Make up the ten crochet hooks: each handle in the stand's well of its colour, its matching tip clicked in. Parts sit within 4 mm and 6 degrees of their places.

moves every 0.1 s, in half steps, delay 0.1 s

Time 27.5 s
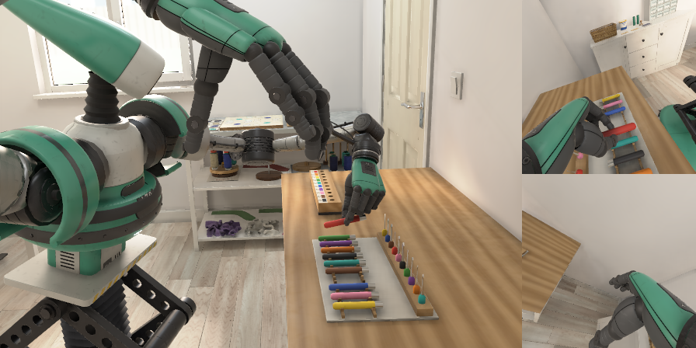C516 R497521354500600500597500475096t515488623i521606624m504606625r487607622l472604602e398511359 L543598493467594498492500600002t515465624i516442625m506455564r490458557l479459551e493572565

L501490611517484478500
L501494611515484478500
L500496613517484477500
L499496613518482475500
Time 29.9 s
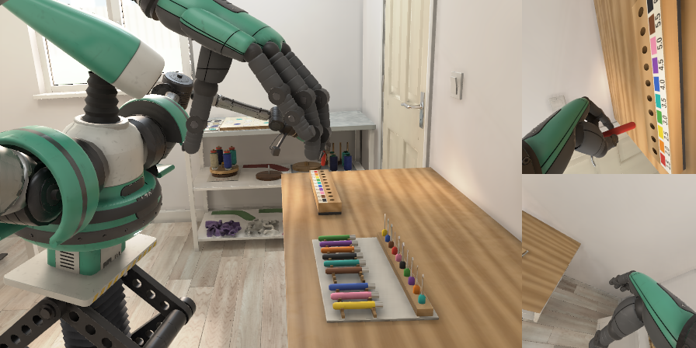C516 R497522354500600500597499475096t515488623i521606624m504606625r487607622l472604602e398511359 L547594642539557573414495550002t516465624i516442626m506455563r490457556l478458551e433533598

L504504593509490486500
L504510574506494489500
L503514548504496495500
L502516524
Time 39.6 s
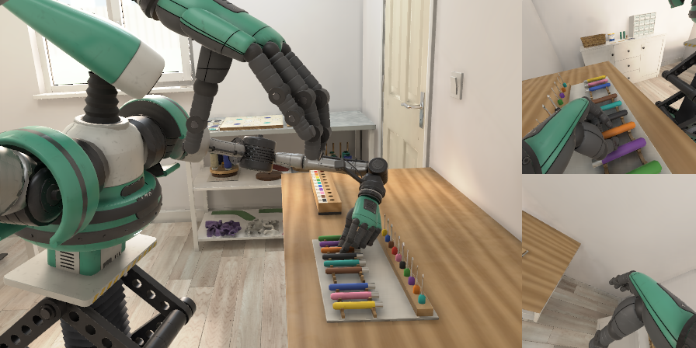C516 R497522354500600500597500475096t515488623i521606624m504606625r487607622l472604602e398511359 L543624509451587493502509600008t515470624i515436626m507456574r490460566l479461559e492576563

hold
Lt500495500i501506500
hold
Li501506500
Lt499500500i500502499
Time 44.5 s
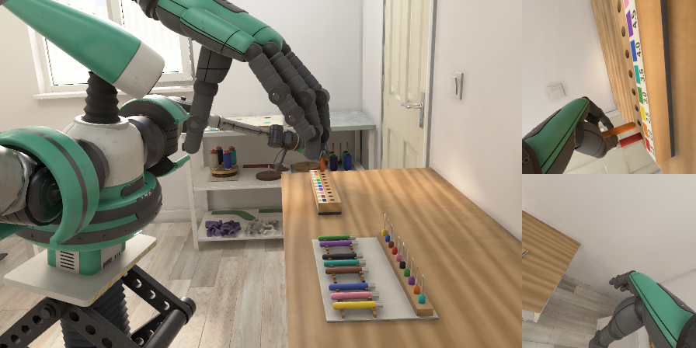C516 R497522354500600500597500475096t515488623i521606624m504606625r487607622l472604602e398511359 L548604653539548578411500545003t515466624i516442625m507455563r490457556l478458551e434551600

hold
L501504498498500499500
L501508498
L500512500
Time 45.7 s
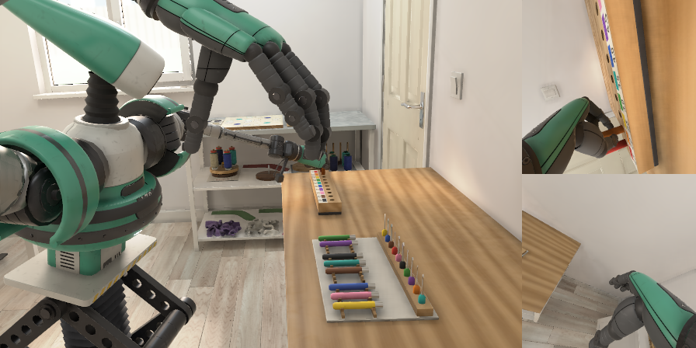C516 R497522354500600500597500475096t515488623i521606624m504606625r487607622l472604602e398511359 L548614653539549578411501545002t516465624i516441626m507455562r490457556l478458551e435558600

L498500499
Lt500494498i501507498
L500500500t500498499i500503499
Lt500501500i500499500
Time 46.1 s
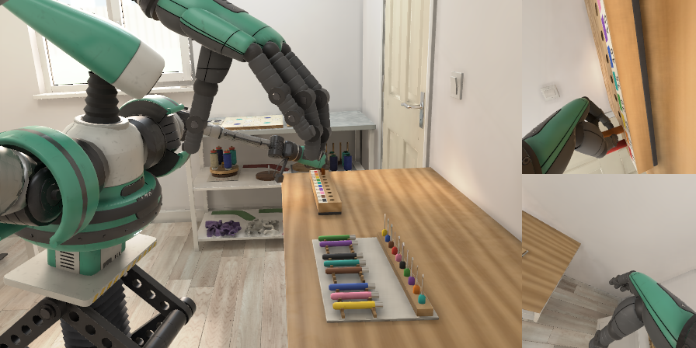C516 R497522354500600500597500475096t515488623i521606624m504606625r487607622l472604602e398511359 L548614653539549578411501545002t516465624i516441626m507455562r490457556l478458551e435559600

Lt500501500
Lt500502500i500498500
Lt500502500i499498500
Lt500502500i499497500
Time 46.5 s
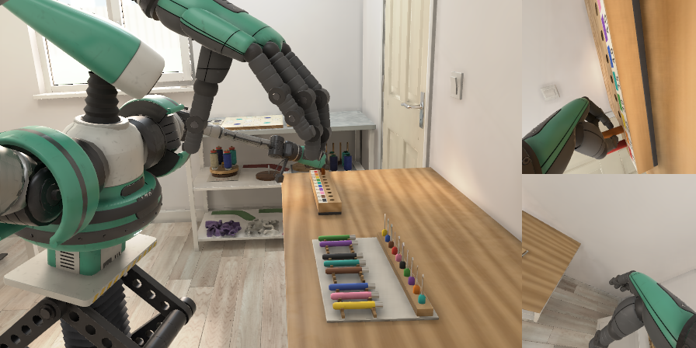C516 R497522354500600500597500475096t515488623i521606624m504606625r487607622l472604602e398511359 L548614653539549578411501545006t516468624i516439626m507455562r490457556l478458551e435559600

Li499497500m500500502r500501502l500501501
Lm500503504r500503503l501503503
Lm500501505r500502506l500501504
L498498499i500500499m499501507r500501504l500501503
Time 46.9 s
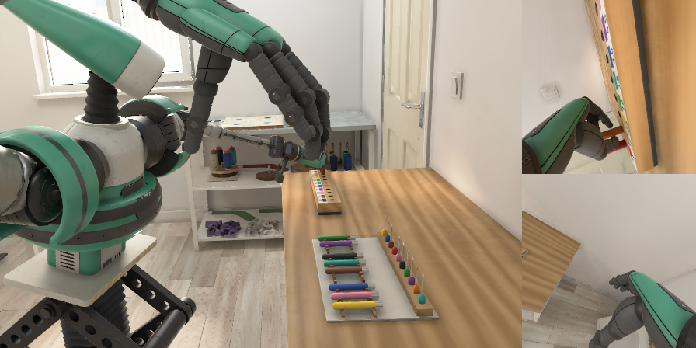C516 R497522354500600500597500475096t515488623i521606624m504606625r487607622l472604602e398511359 L548614653539549578411501545008t516469624i515436626m507455564r490458558l478459552e435559600

L495492490m499500506r500500503l501501506
L489486479m499499504r500500502
L481476459m500500502r500500502
L476470440499502502500m500500502r500500502
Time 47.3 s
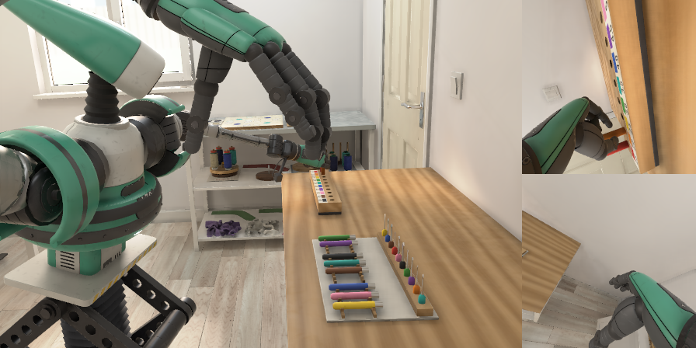C516 R497522354500600500597500475096t515488623i521606624m504606625r487607622l472604602e398511359 L546612650539549578411501545008t516469624i515436625m506456571r490460563l479461559e432558600

L478470417495506507500m500500502r500500502
L482476399491508514500m500500502r500500502e473464498
L490484390489510517500r500500502e485464499
L495492387487512519500e498466499
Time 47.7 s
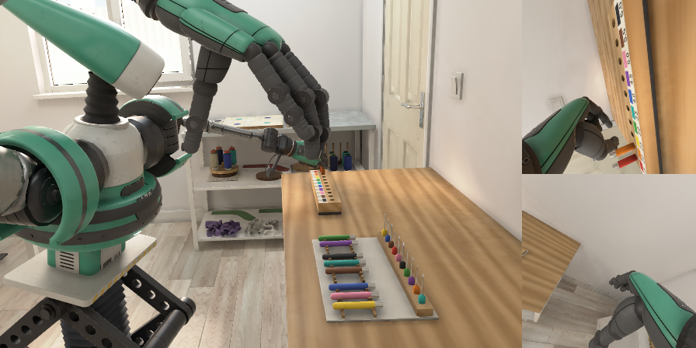C516 R497522354500600500597500475096t515488623i521606624m504606625r487607622l472604602e398511359 L542606631539555574413497549008t516469624i515436625m506457574r490460565l479461559e424554600

L499494389487514519500e506468500
L499498389486514520500t499501500e515476501
L501496387485516522500e521482501
L501496387483516523500e527490502
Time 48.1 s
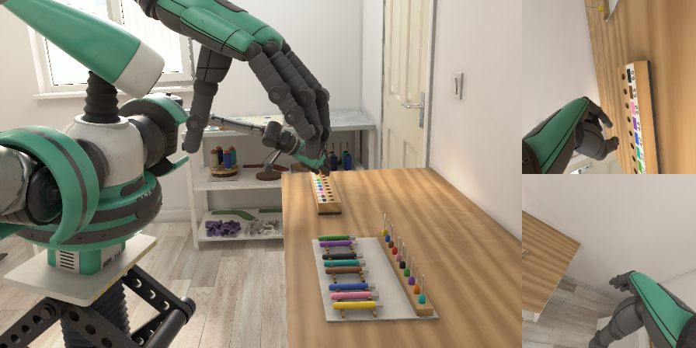C516 R497521354500600500597499475096t515488623i521606624m504606625r487607622l472604602e398511359 L541606607538566565419490558008t515470624i515436625m506457574r490460566l479461559e424547600

L501496387482516525500e531498503
L501494389482516525500
L501496389484518526500
L501498389482518525500
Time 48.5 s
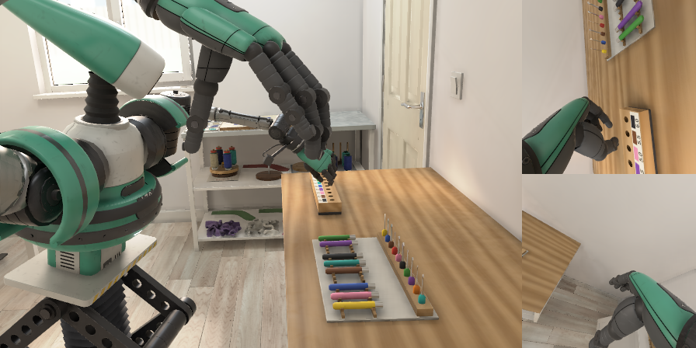C516 R497521354500600500597499475096t515488623i521606624m504606625r487607622l472604602e398511359 L542605583532580551429484569009t515470624i515436625m506457574r490460566l479461559e431546600

L503496390482518525500
L503496390481518527500
L503496390481518527500
L502496392481520527500
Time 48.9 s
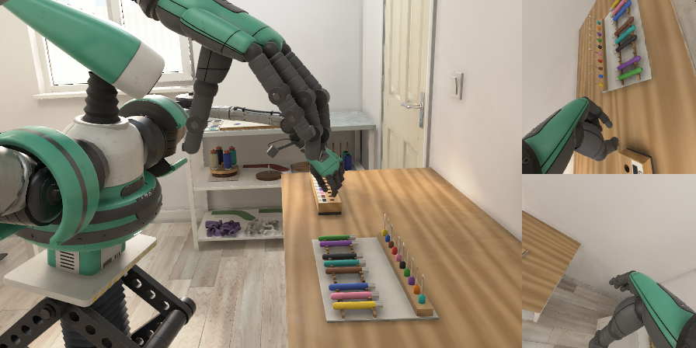C516 R497522354500600500597500475096t515488623i521606624m504606625r487607622l472604602e398511359 L542605559521591537443481580009t515470624i515436625m506457574r490460566l479461559e444548599

L503496390481520527500
L503496390481518529500
L503496390481518527500
L503498390481518527500e581514460
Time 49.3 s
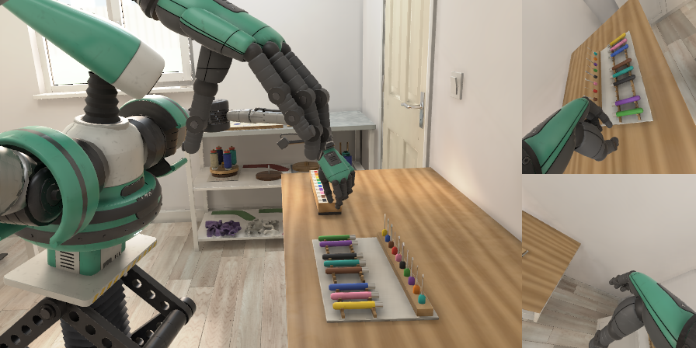C516 R497522354500600500597499475096t515488623i521606624m504606625r487607622l472604602e398511359 L541604535506597522459482589009t515470624i515436625m506457574r490460566l479461559e461552595

L503498390481518527500
L504496391482518525500
L503498388484518526500
L503498388484518526500
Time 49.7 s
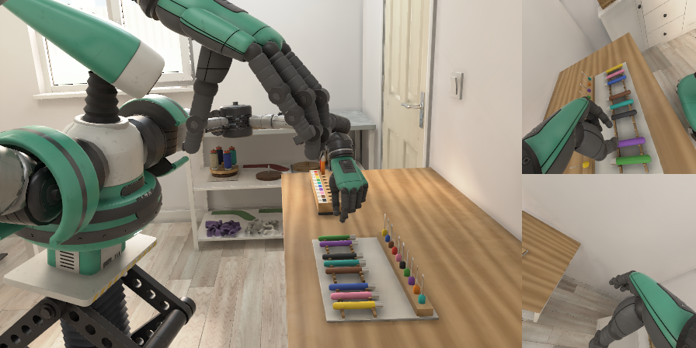C516 R497522354500600500597499475096t515488623i521606624m504606625r487607622l472604602e398511359 L542604511489599510474488596009t515470624i515436625m506457574r490460566l479461559e478556585

L501500387483516523500e568516427
L501500389483516522500e561514422
L503498390486514520500e557514415
L503500388486514520500
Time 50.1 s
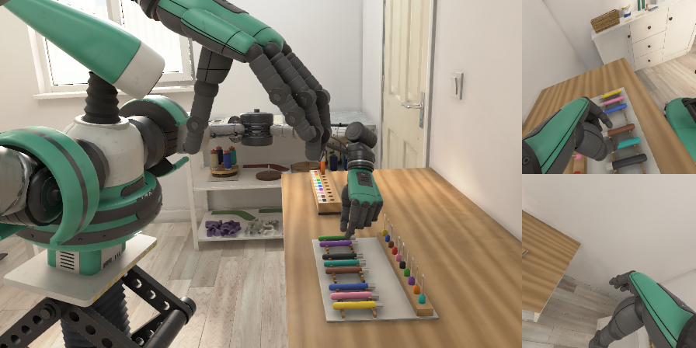C516 R497522354500600500597500475096t515488623i521606624m504606625r487607622l472604602e398511359 L542604490473596502487495599009t515470624i515436625m506457574r490460566l479461559e493560569

L501504387486514520500
L501510389487512519500
L501520394488510515500
L500530402489510513500e518518396
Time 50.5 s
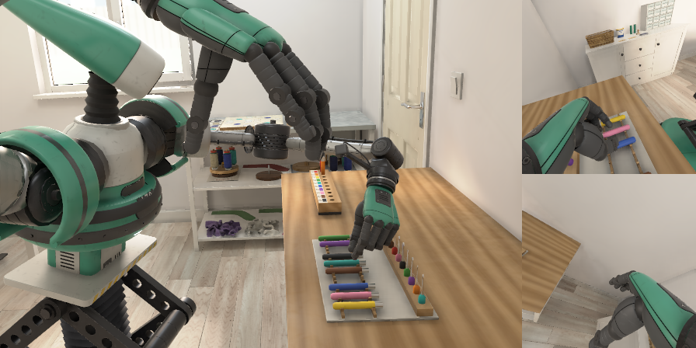C516 R497522354500600500597500475096t515488623i521606624m504606625r487607622l472604602e398511359 L542605463457590495498504600009t515470624i515436625m506457574r490460566l479461559e503564548

L500544425492506510500
L500548453496504505500
L499542478
L500528494
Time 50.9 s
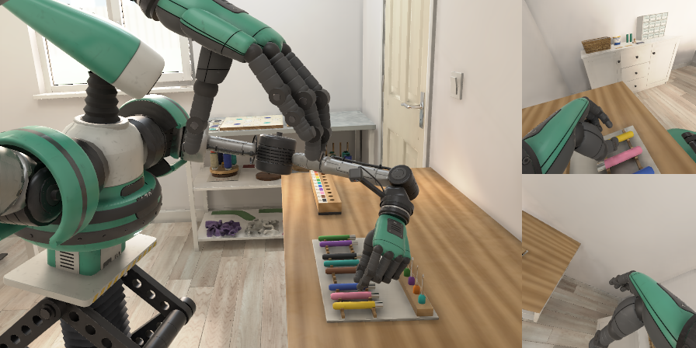C516 R497522353500600500597500475096t515488623i521606624m504606625r487607622l472604602e398511359 L541614449451587494503509600009t515470624i515436625m506457574r490460566l479461559e505568529

L500518500
L500510500
L500504500
hold
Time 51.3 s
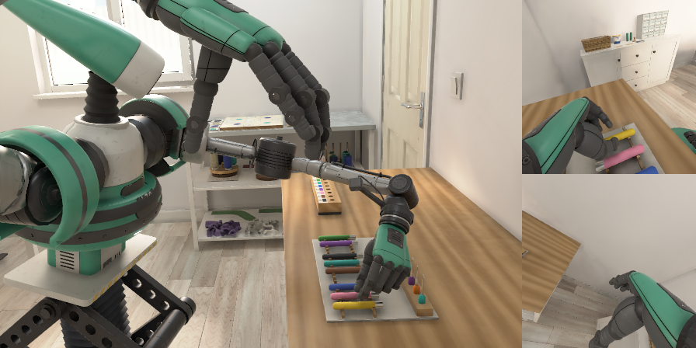C516 R497522354500600500597500475096t515488623i521606624m504606625r487607622l472604602e398511359 L542617448452587493502509600009t515470624i515436625m506457574r490460566l479461559e504570527

L499500502
hold
L499502502
L500512500499498502500
L500522500
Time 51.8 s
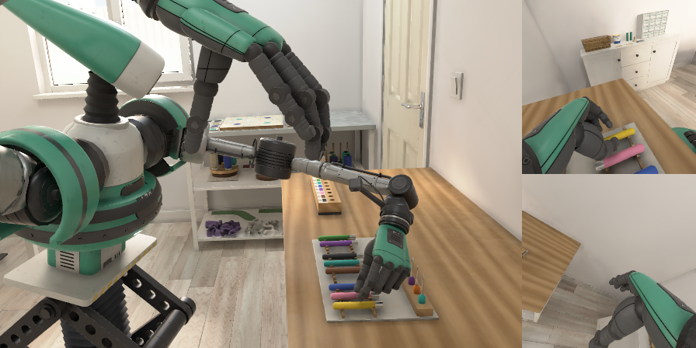C516 R497522354500600500597500475096t515488623i521606624m504606625r487607622l472604602e398511359 L541618448452587493502509600009t515470624i515436625m506457574r490460566l479461559e504571527

L500526500
L499522502
L499516502
L500510500
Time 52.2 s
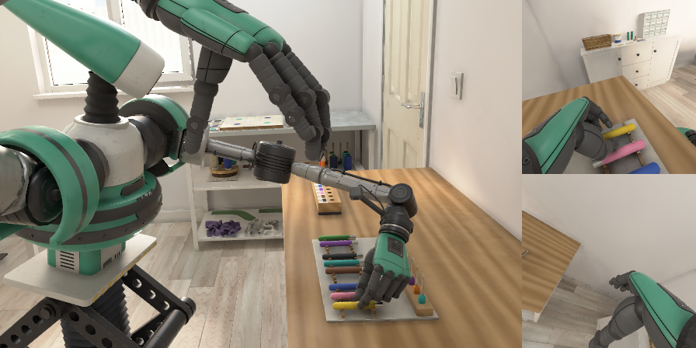C516 R497522354500600500597500475096t515488623i521606624m504606625r487607622l472604602e398511359 L542623448451587493502509600009t515470624i515436625m506457574r490460566l479461559e503573526

hold
hold
hold
Lt500496500i500504500
hold
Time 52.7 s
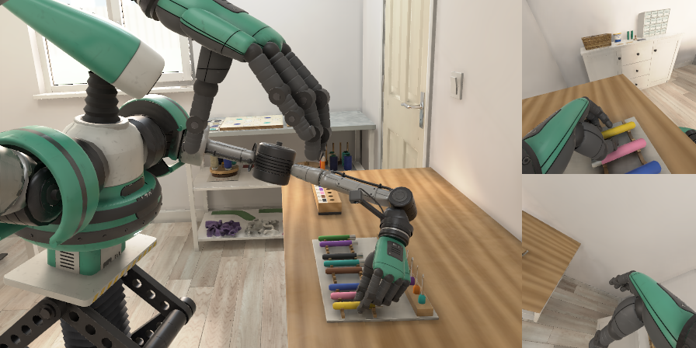C516 R497522354500600500597500475096t515488623i521606624m504606625r487607622l472604602e398511359 L542624448451587493502509600008t515470624i515436625m506457574r490460566l479461559e503574525

hold
Lt500497500i500504500
Lt500497500
Lt500499500i500501500
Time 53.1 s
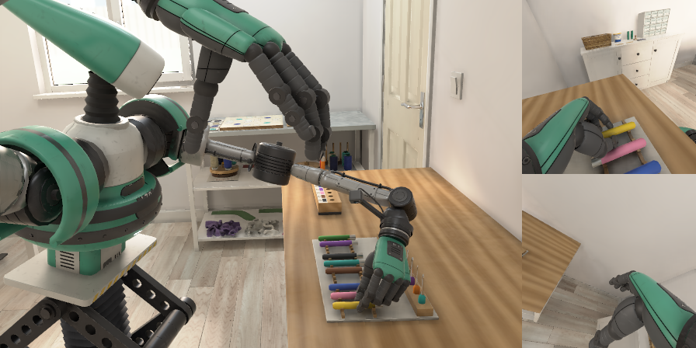C516 R497522354500600500597500475096t515488623i521606624m504606625r487607622l472604602e398511359 L542624448451587493501509600003t515467624i515439625m506457574r490460566l479461559e503574526

Lt501495498i501505498m500500499r500500499l500500499
Lt501492497i501508497m500500497r500500497l500500497
L500496500l501500497
L500488500t500491498i501508498m500500497r500500497
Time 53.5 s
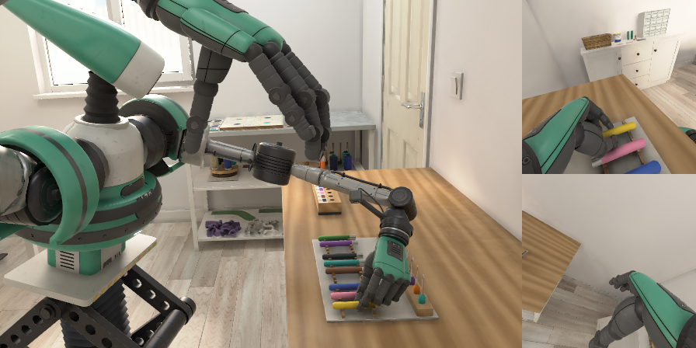C516 R497522354500600500597500475096t515488623i521606624m504606625r487607622l472604602e398511359 L542624448451587493501509600002t515466624i516441625m506457574r490460566l479461559e503574526

L499474502m500500497r500500497l501499497
L499458504t501492498m500500497
L500444517501498496500m500500497r500500497e508472537
L501436537505496493500m500500497r500500497l500500498e505464562
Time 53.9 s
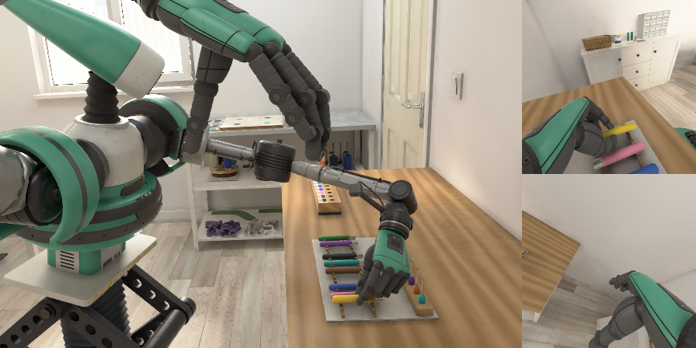C516 R497522354500600500597500475096t515488623i521606624m504606625r487607622l472604602e398511359 L542619449451587493501509600001t515465624i516441625m506456569r490460561l480460555e504572527

L500438564509492488500
L501450590509490486500m500500497r499499497l500500498
L501462605510488485500
L501474611513488481500m500500497l500499499
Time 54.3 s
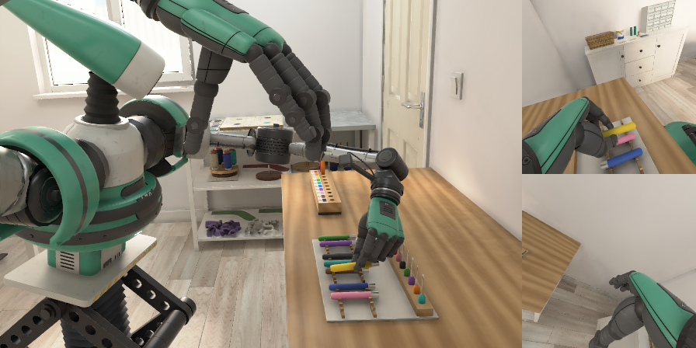C516 R497522353500600500597500475096t515488623i521606624m504606625r487607622l472604602e398511359 L542607461459591495497504600002t515465624i516441625m507456566r490460558l479460553e503565545

L501482611514486480500e461468599
L501490611514486480500
L500494613514486480500m500499499r500498499l500499499
L500496613517484478500
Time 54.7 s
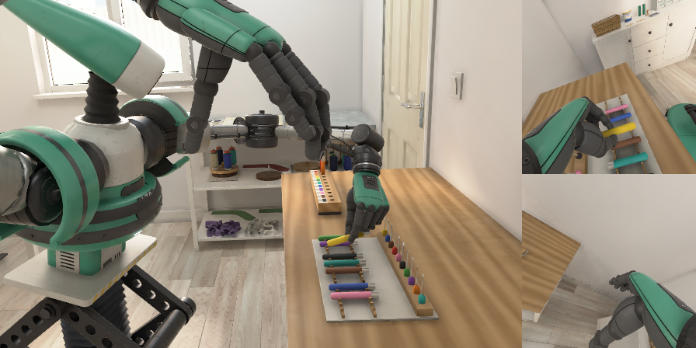C516 R497522354500600500597500475096t515488623i521606624m504606625r487607622l472604602e398511359 L543603485473596500486496599002t515465624i516441625m507456563r490459557l479459552e495559566

L500496613517484477500
L501496611518484475500
L499496611518482475500
L499496611518482475500
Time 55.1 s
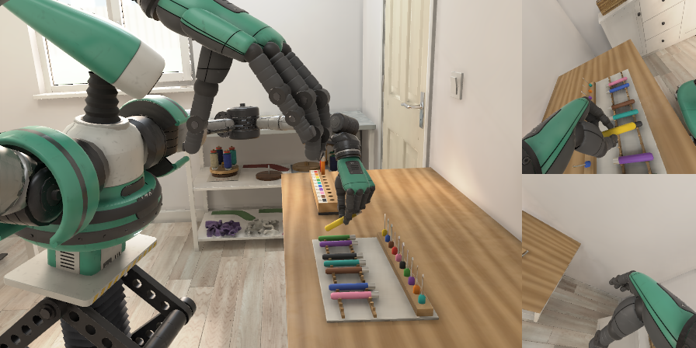C516 R497522354500600500597500475096t515488623i521606624m504606625r487607622l472604602e398511359 L543603506487599508475489596002t515465624i516441625m507455563r490457556l478459551e481556582

L501496611518482475500
L501498611519482473500
L499498611519482473500
L499498611521482474500
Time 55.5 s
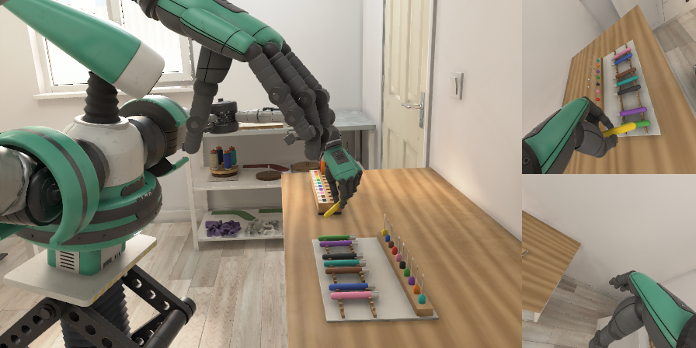C516 R497522354500600500597500475096t515488623i521606624m504606625r487607622l472604602e398511359 L544602531504598520459483590002t515465624i516441625m507455563r490457556l478459551e465553593

L501498611521482474500
L502500610519482473500e426490521
L502500610519482473500
L501498611519480473500
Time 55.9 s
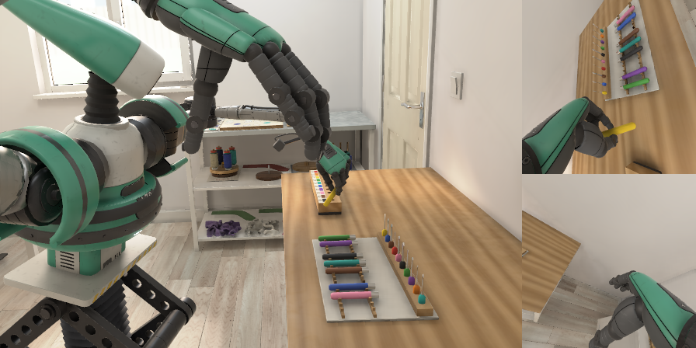C516 R497522354500600500597500475096t515488623i521606624m504606625r487607622l472604602e398511359 L545602558521590538442481579002t515465624i516441625m507455563r490457556l478459551e449550599

L499500611518482475500
L501500611518482475500
L503500612516482474500e455496500
L503500612516484474500e460500500
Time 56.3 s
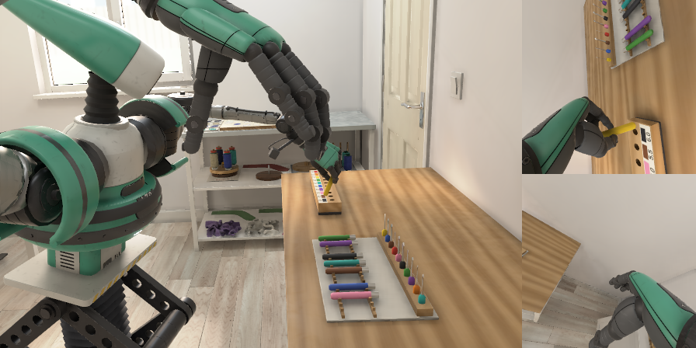C516 R497522354500600500597500475096t515488623i521606624m504606625r487607622l472604602e398511359 L545601579531581550430483570002t515465624i516441625m507455563r490457556l478459551e436547600

L504498610517484477500e466502500
L502500610517484478500e475502499
L502500610515486478500e479506499
L503500612514486480500e487510500
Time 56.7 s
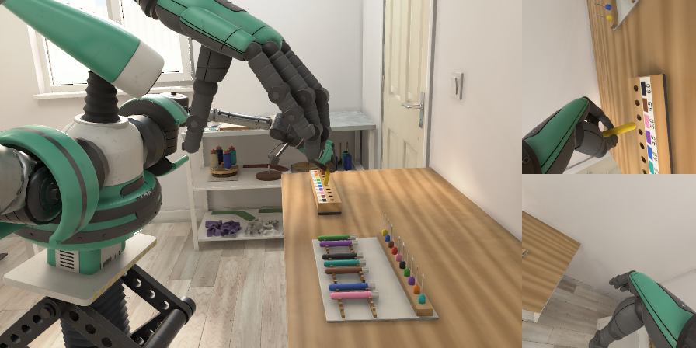C516 R497521354500600500597499475096t515488623i521606624m504606625r487607622l472604602e397511359 L546601606537566565419490557002t515465624i516441625m507455563r490457556l478459551e429547600

L505498613513488481500e494514500
L504500610513488483500
L503502599510490485500
L503506582509492488500
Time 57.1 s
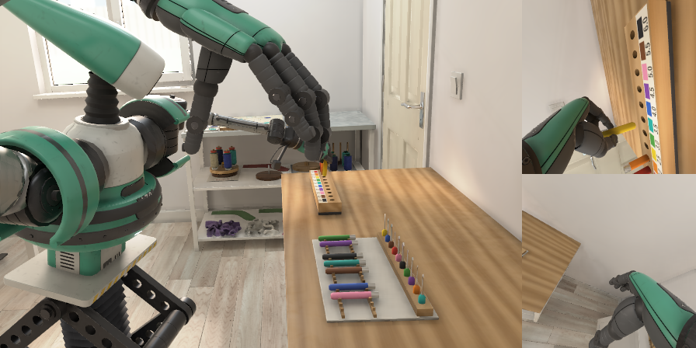C516 R497522354500600500597500475096t515488623i521606624m504606625r487607622l472604602e398512359 L547601631539555574413496548002t515465624i516441625m507455563r490457556l478459551e427550600

L502512558505496493500
L500514534503498497500
L501514515
L500510504
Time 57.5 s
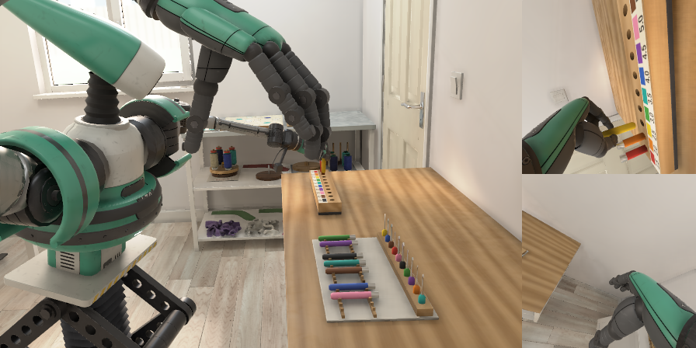C516 R497521354500600500597499475096t515488623i521606624m504606625r487607622l472604602e398511359 L547603644539549578411500545002t515465624i516441625m507455563r490457556l478459551e429553600

L500506500
L500502500
hold
hold
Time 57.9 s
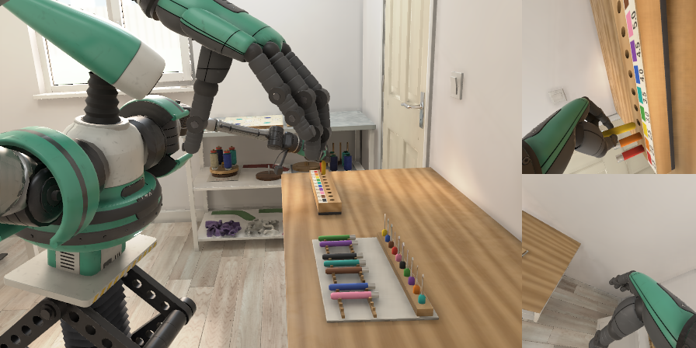C516 R497522354500600500597500475096t515488623i521606624m504606625r487607622l472604602e398511359 L547605645539549578411500545002t515465624i516441625m507455563r490457556l478459551e430554600

hold
L498502499498500495500
L498506499496498492500
L498512499
L501516498
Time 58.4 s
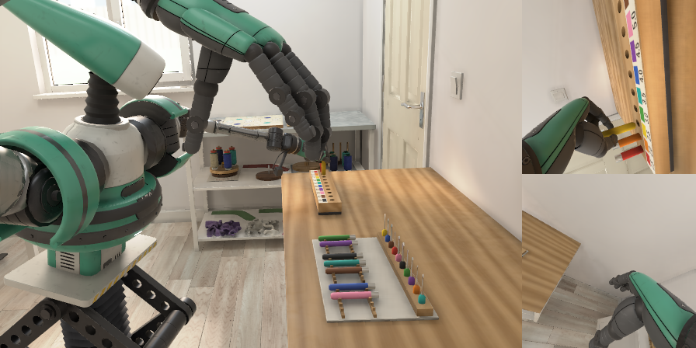C516 R497522354500600500597500475096t515488623i521606624m504606625r487607622l472604602e398511359 L547605645540549578411502545002t515465624i516441625m507455563r490457556l478459551e429556600

L500522500
L500528500
L500530500
L500526500
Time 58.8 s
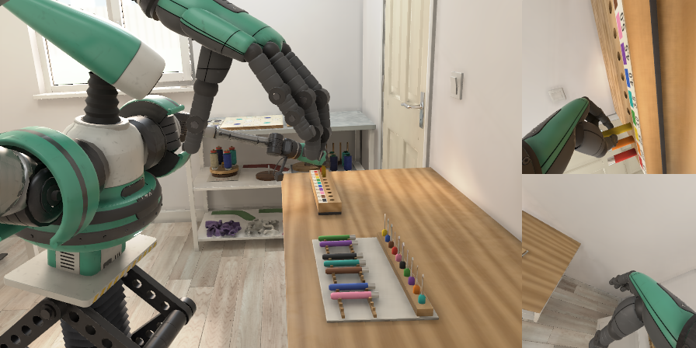C516 R497522354500600500597500475096t515488623i521606624m504606625r487607622l472604602e398511359 L547610645540549578410503544002t515465624i516441625m507455563r490457556l478459551e429560600

L500516500
hold
hold
hold
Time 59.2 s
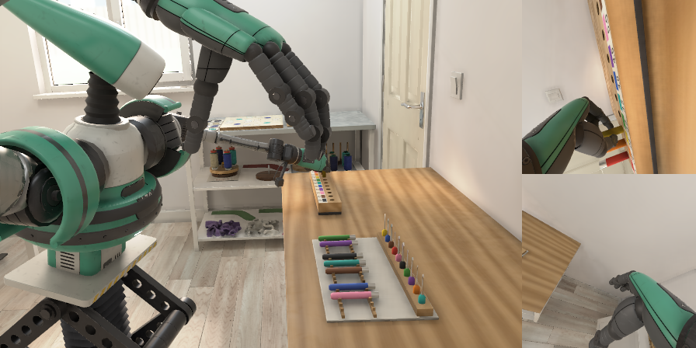C516 R497522354500600500597500475096t515488623i521606624m504606625r487607622l472604602e398511359 L547614644540549578410503544002t515465624i516441625m507455563r490457556l478459551e430562600

Lt501496499i501505499
Lt501500500i500501500
Lt500501500i500499500
Lt500502500i500498500
Lt500502500i500498500
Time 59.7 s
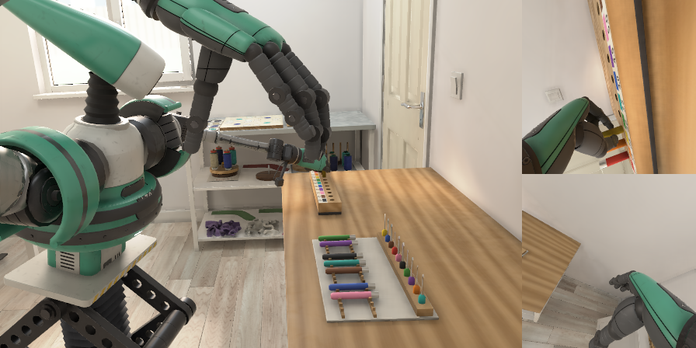C516 R497522354500600500597500475096t515488623i521606624m504606625r487607622l472604602e398511359 L547614645540549577410503544004t515467624i516440626m507455563r490457556l478459551e430562600

Lt500502500i500498500
Lm500500502r500501502l500501501
Lm500501505r500500504l500501503
Lt500501500m500503506r500501504l501502506
